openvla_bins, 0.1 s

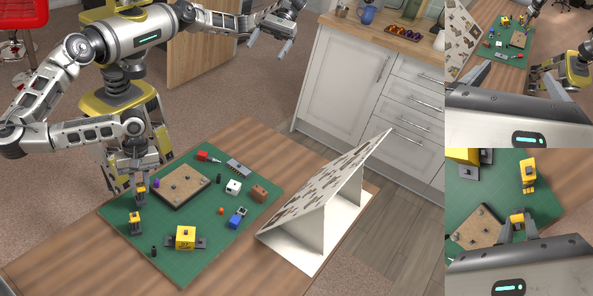R -233 117 1038, -2 87 49, -92 18 -35, 23. L 143 -329 1228, -52 84 -15, -82 -43 38, 110. Base. Camera 1666, 10 -76 -64

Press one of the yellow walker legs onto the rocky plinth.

136 116 124 129 122 122 0 128 128 128 128 128 128 255 128 128 128
